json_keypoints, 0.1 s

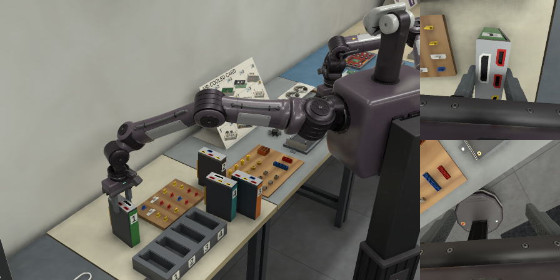R 476 -158 239, 0 0 -100, 0 -100 0, 110. L 365 744 146, 0 0 -100, -35 94 0, 40. Base. Camera -930 1028 1221, 77 -36 -53, -42 -91 0
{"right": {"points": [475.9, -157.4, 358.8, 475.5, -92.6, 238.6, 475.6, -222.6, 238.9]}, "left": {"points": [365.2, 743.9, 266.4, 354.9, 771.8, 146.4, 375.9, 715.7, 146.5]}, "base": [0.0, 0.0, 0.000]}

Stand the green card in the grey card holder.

{"right": {"points": [476.1, -157.5, 358.8, 475.7, -92.6, 238.8, 475.7, -222.6, 238.9]}, "left": {"points": [360.6, 743.8, 285.8, 351.8, 766.8, 165.7, 369.6, 720.0, 165.9]}}
